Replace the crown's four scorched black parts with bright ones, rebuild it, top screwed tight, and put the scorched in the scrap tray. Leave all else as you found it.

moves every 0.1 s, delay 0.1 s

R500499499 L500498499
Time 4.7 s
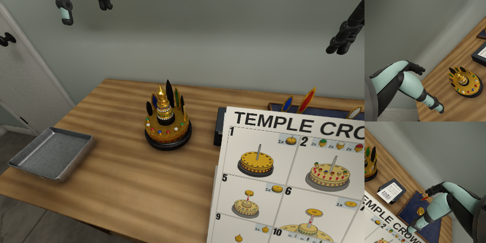C546 R551524296500600500525500597081t513490603i518589604m503590605e608502240 L461510329500600500475500403081t513510603i518411604m503410605e398511287 E515531

R500496498 L500495498
R500489497501500500500e499489495 L500489496501500500500e499489495
R500482496e498479491 L500482495e497478490
R499476495e496473490 L499475494e498472489
R499473496e495473491 L499473496e501472492
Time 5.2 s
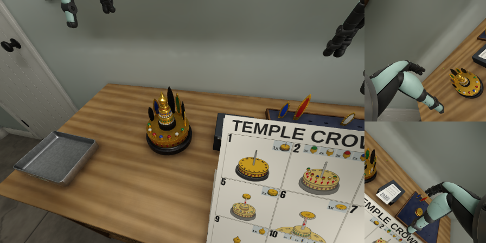C544 R551525299500600501525499597081t513490603i518589604m503590605e609503241 L461511331500600501475501403081t513510603i518411604m503410605e398511288 E515531

R500473499e495474493 L500473499e503473494
R501476501e496476494 L501476501e502475494
R501479501e497477494 L501479501e501477494
R500480499e497478494 L501480499e500478495
R500480498e497478495 L500480498e500479495
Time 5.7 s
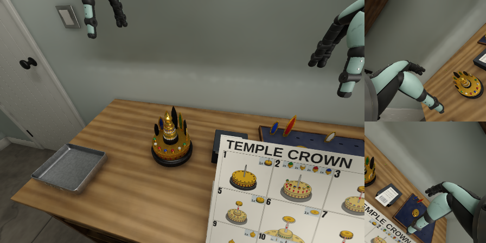C540 R554527307500600500526500597081t513490603i518589604m503590605e608502244 L464513340500600500474500403081t513510603i518411604m503410605e401510292 E515531

R500479499e497478495 L500479499e501478496
R500479500e497478496 L500479500e501478496
R501479500e497478496 L501479500e502478496
R501481500e497479496 L501480500e502479496
R501484500e497481497 L501484501e501481497
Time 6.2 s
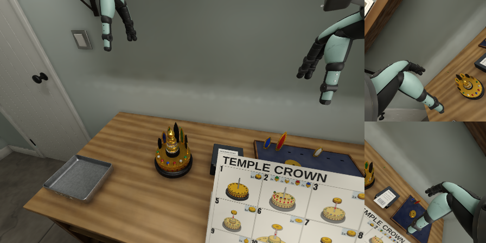C537 R556529314500600500526499597081t513490603i518589604m503590605e608505247 L466516347500600500474500403081t513510603i518411604m503410605e403513297 E515531

R501489500500500500500e499483498 L501489501500500500500e499484498
R501495501e499491500 L500495500e500491499
R500499500
hold
L501497500500500500500
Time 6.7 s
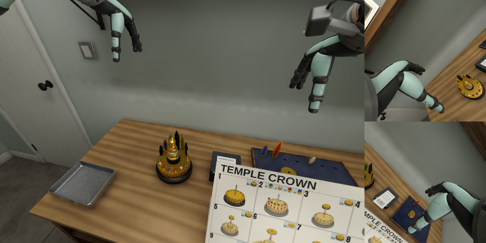C536 R557533318500600500526500597081t513490603i518589604m503590605e609505249 L467519351500600500474500403081t513510603i518411604m503410605e404513298 E515531

R500497498500500500500
L500497497
Le499493495
Le498485488
Le499482485
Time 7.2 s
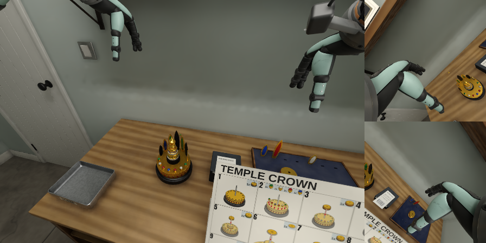C536 R557533318500600500526500597081t513490603i518589604m503590605e609505249 L467520351500600500474500403081t513510603i518411604m503410605e403510296 E515531

Le501482485
Le502483485
Le502483485
Le503483485
Le505482485
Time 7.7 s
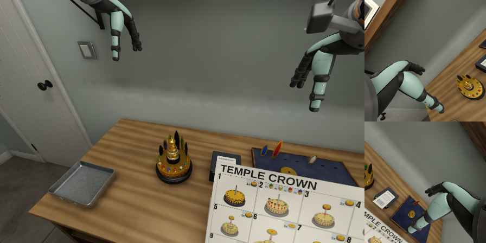C536 R557533318500600500526500597081t513490603i518589604m503590605e608505249 L467519351500600500474500403081t513510603i518411604m503410605e403502288 E515531

Le507482484
Le509481484
Le507487489
hold
hold
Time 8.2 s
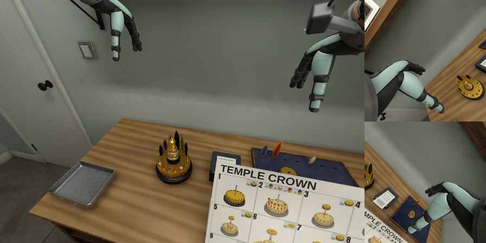C536 R557533318500600500526500597081t513490603i518589604m503590605e608505249 L467519351500600500474500403081t513510603i518411604m503410605e406493280 E515531

hold
hold
Li501500500
Lm501500500
Li502500500m502500500
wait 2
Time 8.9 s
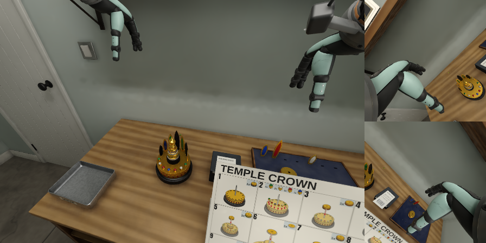C536 R557533318500600500526500597081t513490603i518589604m503590605e608505249 L467519351500600500474500403081t513510603i519411604m504410605e407492280 E515531

hold
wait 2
L503510500498502500500t500495501i500508501m500506500
L507522503497505501500t500489501i500514501m500511500e500510515
L511535506495507502500t500488501i500514501m500512500e500517523
L514545508493509502500t500487500i500511500m500512500e504518525
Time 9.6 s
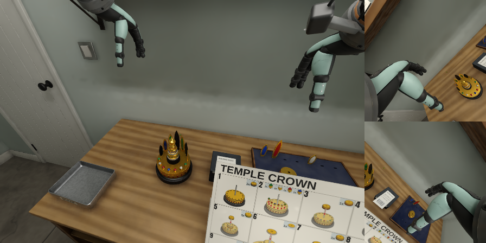C536 R557533318500600500526500597081t513490603i518589604m503590605e608505250 L469524352499600498471497404076t513506604i520419606m505416605e406494283 E515531

L516550508493510502500t500489500i500505500m500512500e508515524
L516550508494511503500t500495500i500504500m500505500e512514524
L516550507494511503500t500495500i500504500m500505500e515514524
L517551507493510503500t500495500i500503500
L517551508493510503500t501480497i499509499m500509498
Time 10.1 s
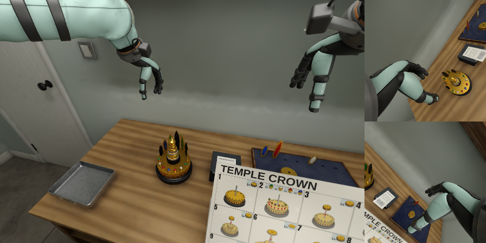C536 R557533317500600500526500597081t513490603i518589604m503590605e608505249 L477552356492599485454483413050t513492605i520430606m505429605e412503296 E515531

L516551508494511503500t500499500i500501500m500501500
L516550508495511504500
L515546508495509504500m500497501
L512536506496507503500e521518517
L508525503498505502500
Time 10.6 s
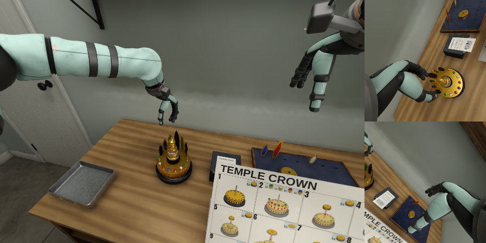C536 R557533317500600500526500597081t513490603i518589604m503590605e608505249 L486580361480595475440468427042t513488605i520433606m505432605e423515310 E515531

L504512500500503501500
hold
hold
hold
hold
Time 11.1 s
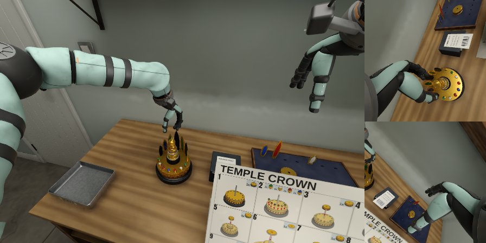C536 R557533317500600500526500597081t513490603i518589604m503590605e608505249 L488588362477594475437466430044t513489605i520433606m505432605e427518313 E515531

hold
L500497499
hold
L499497498
hold
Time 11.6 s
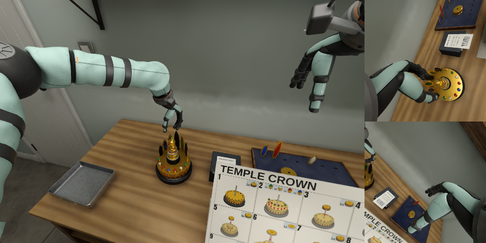C536 R557533317500600500526500597081t513490603i518589604m503590605e608505249 L488587362477594475437466430044t513489605i520433606m505432605e427518313 E515531

hold
hold
L501499499500508500500t500498500i500501500
L501500498500519500500t501487498i500506499m500506499
L500502498500530500500t500497500i500502500m500502500
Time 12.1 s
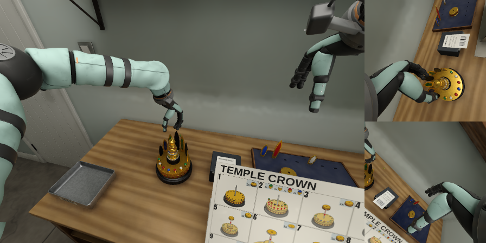C536 R557533317500600500526500597081t513490603i518589604m503590605e608505249 L488587362475594477431466436043t513488605i520433606m505432605e427519313 E515531

L500503497500539500500t500490498i500505499m500505499
L499503497500545500500t499503500i501500500m500501500e504520509
L500503497500548500500
L500503497500549500500t500505501i500499501
L499503497500550500500
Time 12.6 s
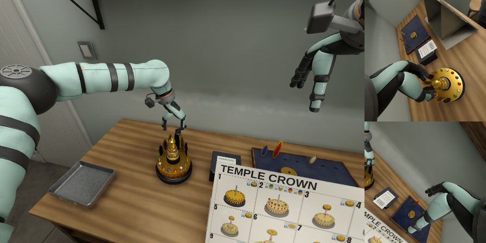C536 R557533317500600500526500597081t513490603i518589604m503590605e608505249 L488590362466594506407466515035t512484604i520436605m505437605e427531317 E515531

L499503497500550501500
L498503497500549501500e517511506
L498503497500549500500
L498503497500550500500
L498503498500550501500
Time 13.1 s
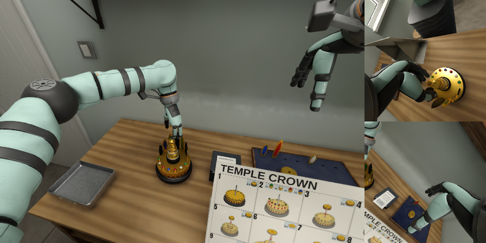C536 R557532317500600500526500597081t513490603i518589604m503590605e608504249 L487592361486594531460466585036t513485604i520436606m505437605e433538320 E515531

L497504499500549501500
L497510499500549500500e509512502
L498516499501549500500e508513503
L498518499501546501500
R500499499 L498517499500541501500
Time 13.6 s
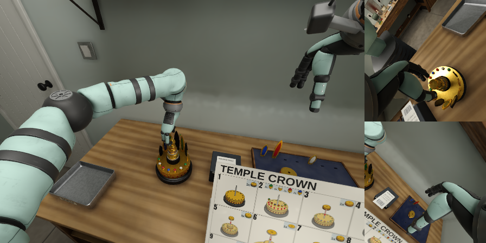C536 R557533317500600500526500597081t513490603i518589604m503590605e608505249 L487598362514594531537466586036t513485604i520436606m505437605e437543321 E515531

L499512500500531500500
L499507500501520500500
L499503499501510500500
L499500498500503500500
hold
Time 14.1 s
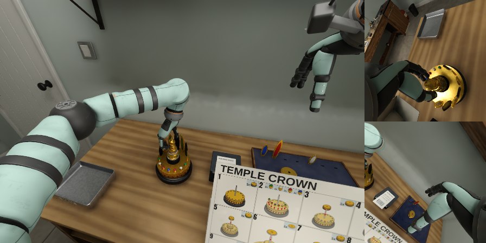C536 R557533317500600500526500597081t513490603i518589604m503590605e608505249 L487604362525594523570466563036t513485604i520436606m505437605e436549322 E515531

hold
L500498500t500497500i500504499m500502500
L501498501500499500500t500495500i500507499m500504500
L501499500500498500500t500495500i500506500
Lt500495500i500504500m500504500
L500498499501499500500t500496500i500499500m500504500
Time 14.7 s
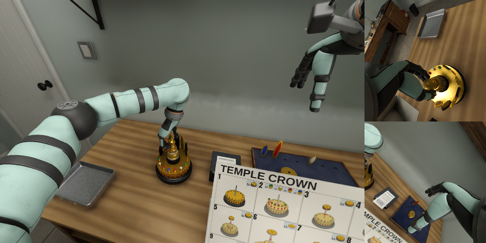C536 R557533317500600500526500597081t513490603i518589604m503590605e608505249 L487604362525594523569466564028t513482604i520441605m505440605e437550322 E515531

L500498499501497500500t500496500m500504501
L500499499500495500500t500496500m500499500
L500499499500492500500t500496500
L501499498500486500500t501490497i499506499m500506498
L501499498500480499500t502479492i499512497m500513495
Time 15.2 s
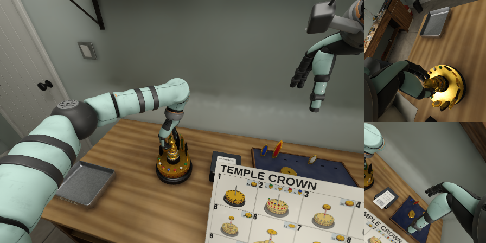C536 R557533317500600500526500597081t513490603i518589604m503590605e608505249 L487604362523594525564466569025t513477605i520440605m505440605e437549322 E515531

L500499498500474499500t504471487i498517495m499518493
L500499498500468500500
L501499498500462500500t505477492i498512497m499512496
L501499498500460500500t505480493i498510497m500510497
L501499499500475500500t505478492i498511497
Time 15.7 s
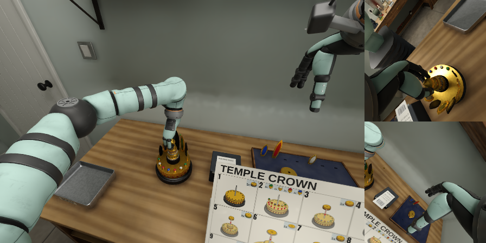C536 R557533317500600500526500597081t513490603i518589604m503590605e608505249 L487604362506594534518466592019t511476604i520443605m505444604e437548322 E515531

L500499499500492500500t505474489i498512496m500511496
Lt505471488i498514496m500513495
Lt505474489i498513496m500511495
L499499499501496499500t506471488i498514496m500513495
L500499499501477500500t505473489m500512496
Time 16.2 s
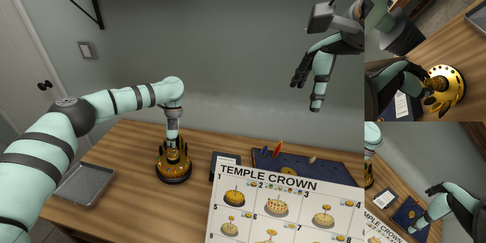C536 R557533317500600500526500597081t513490603i518589604m503590605e608505249 L488604362498594534497466594020t512476604i521443605m505444605e437547322 E515531

L501499499500456500500t505474489i497513496m500511496e494494499
L501499500500447500500t505475490i497512496
L501499500500446500500m499510496
L500499500501445499500t506476490
L500499500501445499500e485489496
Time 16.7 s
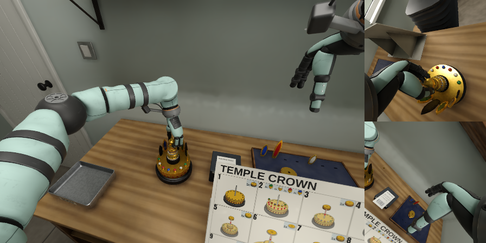C536 R557533317500600500526500597081t513490603i518589604m503590605e608505249 L488604362475594524433465566020t512476604i520443605m505444605e432544321 E515531

L500499501500446500500t505476491
L500499501500445500500
L500498500501445499500e496479496
L499499500501446499500
L499499500500445499500t505477491i499511497m501509497
